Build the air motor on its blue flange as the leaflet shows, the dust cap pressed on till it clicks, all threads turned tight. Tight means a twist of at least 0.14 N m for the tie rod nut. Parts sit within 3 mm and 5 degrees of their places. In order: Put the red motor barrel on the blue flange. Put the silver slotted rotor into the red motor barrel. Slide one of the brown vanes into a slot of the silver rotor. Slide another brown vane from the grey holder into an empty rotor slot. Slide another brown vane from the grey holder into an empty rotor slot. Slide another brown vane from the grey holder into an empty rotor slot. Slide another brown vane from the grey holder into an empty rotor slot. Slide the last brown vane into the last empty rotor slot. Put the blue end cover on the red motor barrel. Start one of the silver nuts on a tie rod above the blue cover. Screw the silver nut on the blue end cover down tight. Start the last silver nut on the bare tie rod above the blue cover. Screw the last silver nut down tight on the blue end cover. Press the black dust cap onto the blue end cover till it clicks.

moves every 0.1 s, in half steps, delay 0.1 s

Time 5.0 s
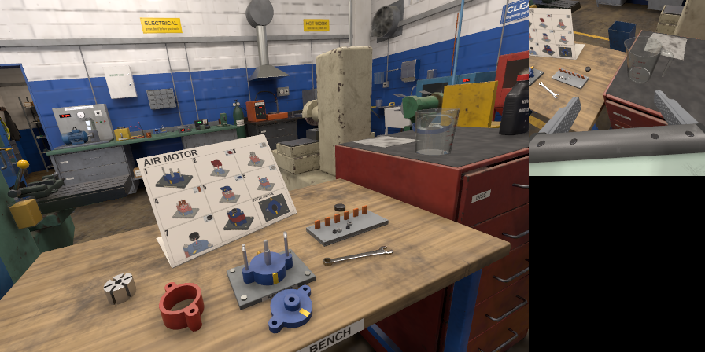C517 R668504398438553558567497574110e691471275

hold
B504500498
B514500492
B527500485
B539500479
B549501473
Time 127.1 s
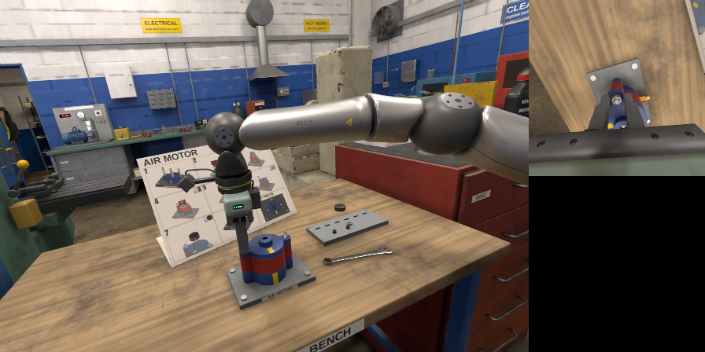C517 R482571359500600500460500592021e572518353

R500500500500382500500
R501498502500382500500
R500500500500382500500
R499502498500382500500
R500500500500382500500
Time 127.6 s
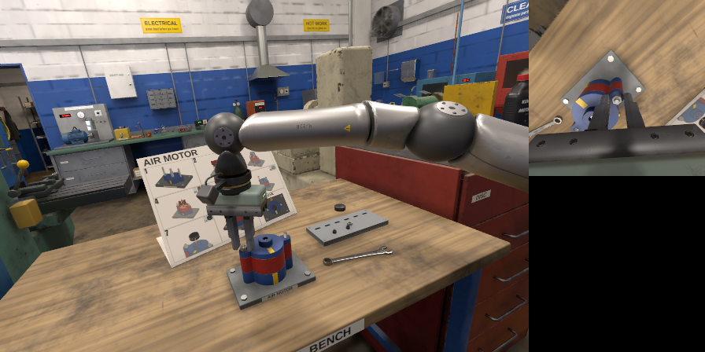C517 R482571359500600500400500504021e572521355

R500500500500386500500
R500500500500400500500
R500500500500418500479
R500500500500452500500
hold
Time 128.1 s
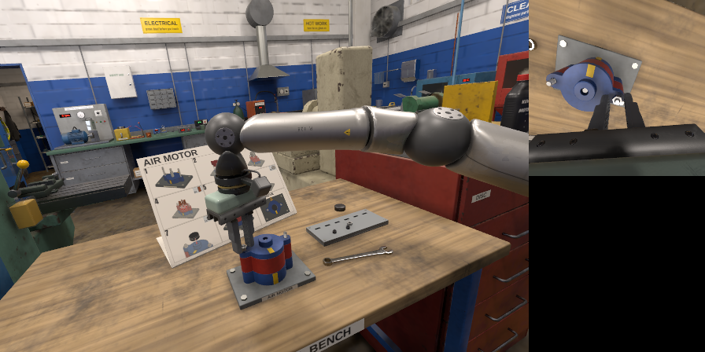C517 R482571359500600500436500424013e572523356

hold
R500500500500508500500
R500500500500548500500
R500500500500592500500
R501500502500612500500
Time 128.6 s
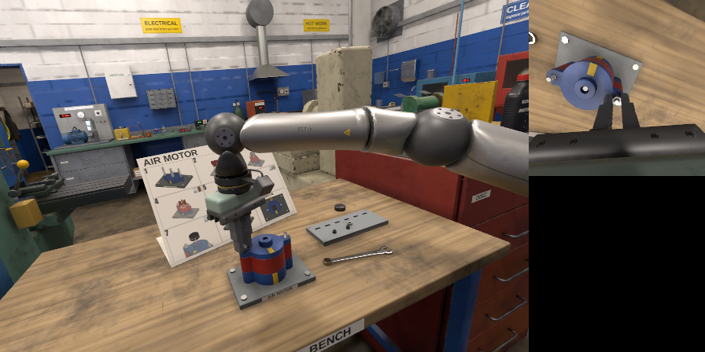C517 R482571359500600500414500449012e572522356

R501500502500614500500
R501500502500614500500
R500500500500614500500
R500500500500614500500e498496496
R500500500500614500500
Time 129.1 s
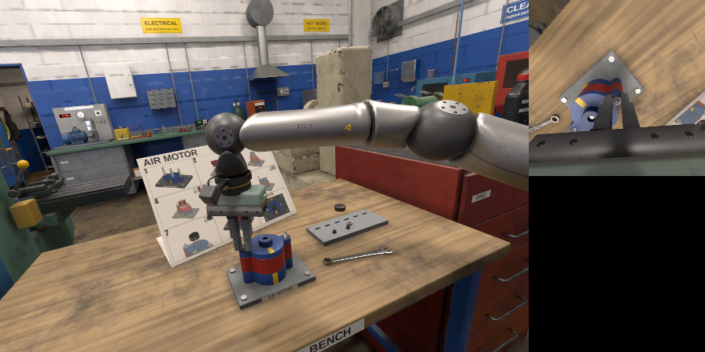C517 R482571359500600500410500543012e573520354

R501500502500614500500
R501500502500614500500
R501500502500614500500
R500500500500614500500
R500500500500614500500
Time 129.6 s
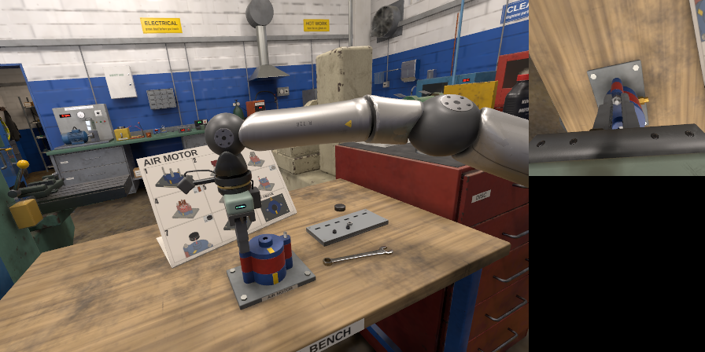C517 R482571359500600500507500600012e573517352

R500500500500614500500
R500500500500614500500
R501500502500614500500
R501500502500614500500
R501500502500614500500
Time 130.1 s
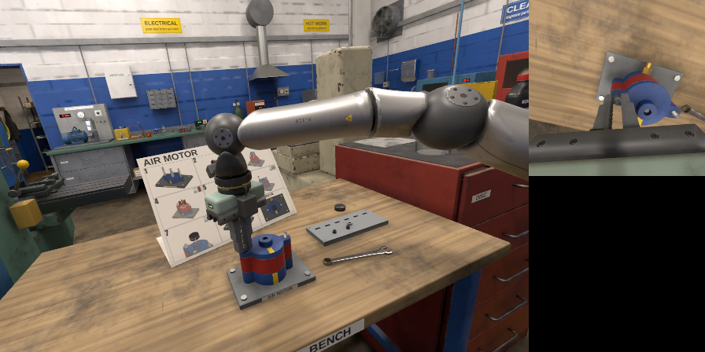C517 R482571359500600500592500540012e572513349

R500500500500614500500
R500500500500614500500
R501500502500612500500
R501500502500614500500
R501500502502614499500
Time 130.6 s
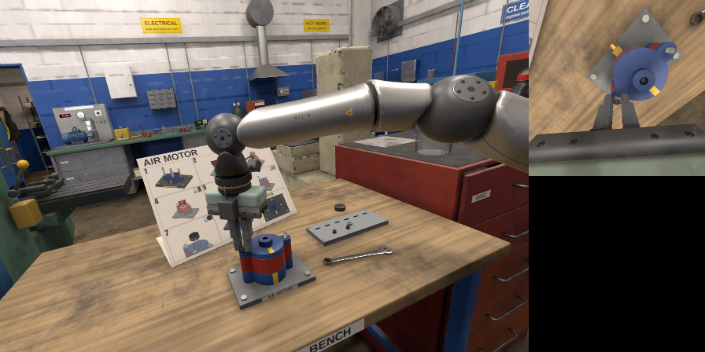C517 R482571359499600500585500447012e572510346

R501500502501606497500
R501500502500566500500
R501500502500522500500
hold
hold
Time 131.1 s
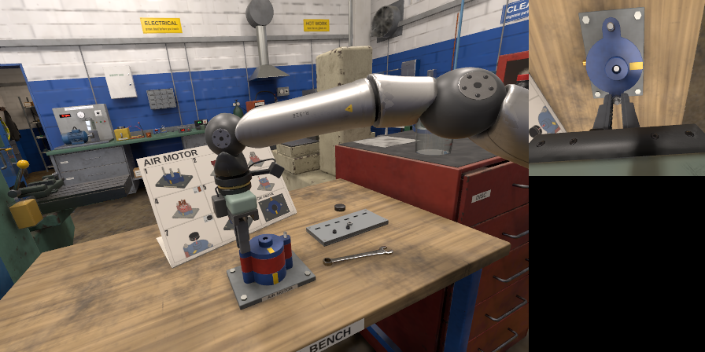C517 R482571359500600500538500407012e571509344

R501500502500500500510
R501500502500500500509
R500500500500490500500
R499500498500450500500
R499500498500406500500
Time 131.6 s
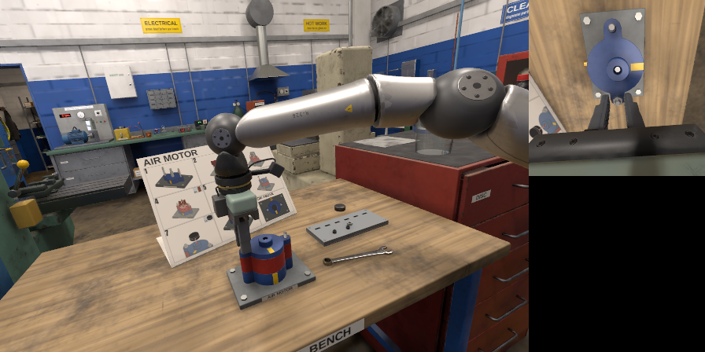C517 R482571360500600500545500411021e572509345

R500502500500386500500
R500502500500382500500
R500500500500382500500
R500500500500384500500
R500500500500382500500
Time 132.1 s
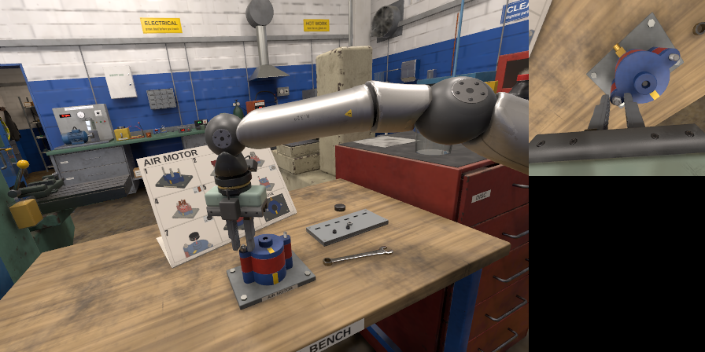C517 R482572359500600500600500497021e572512348

R500500500500382500500
R500500500500382500500
R500500500500388500500
R500500500500416500500
R500500500500446500500
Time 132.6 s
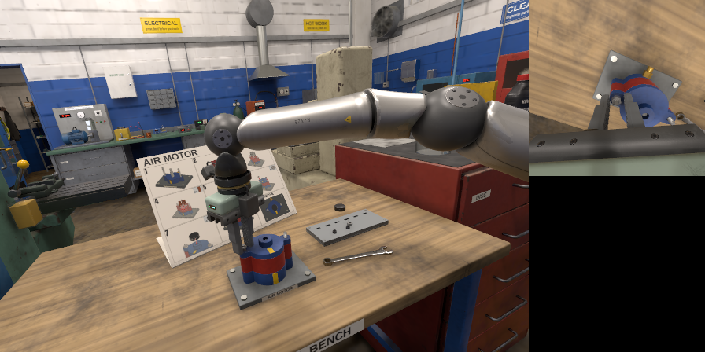C517 R482571359500600500550500586021e572515351

R500500500500458500500
R500500500500462500500
R500500500500462500500
R500500500500456500500
R500500500500428500500
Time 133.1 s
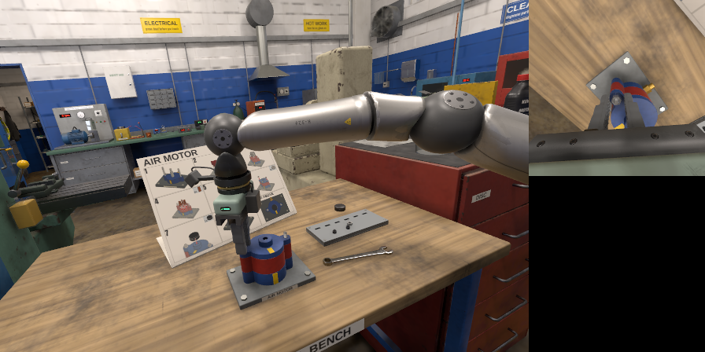C517 R482571360500600500512500599021e572516352

R500500500500404500500
R500500500500420500500
R500500500500446500500
R500502500500458500500
R500502500500462500500
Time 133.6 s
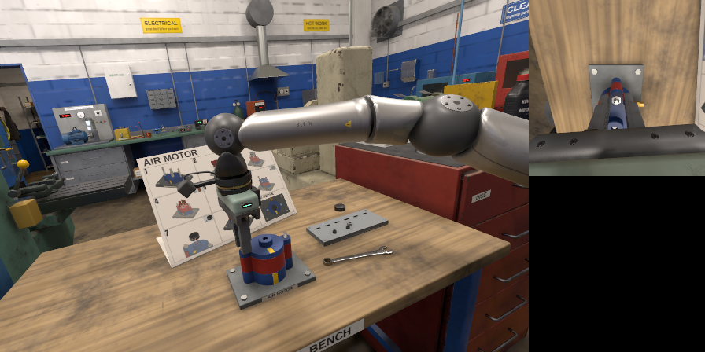C517 R482571360500600501448499585021e573518353

R500500500500462500500
R500498500500456500500
R500500500500428500500
R500500500499400498500
R500500500499386498500
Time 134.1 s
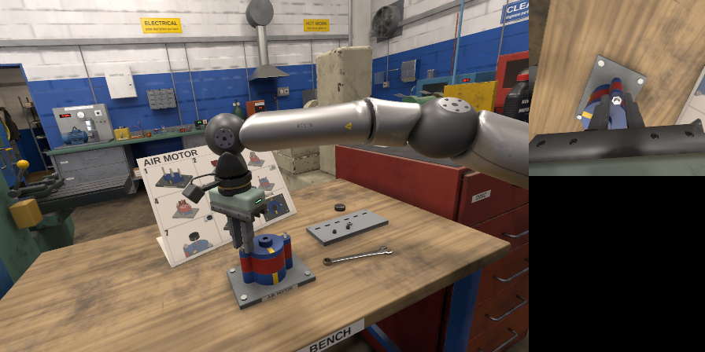C517 R482571360500600500407500536021e572520354

R499500498500382500500
R500500500500382500500
R500500500500386500500
R500502500500400500500
R500500500500418500479
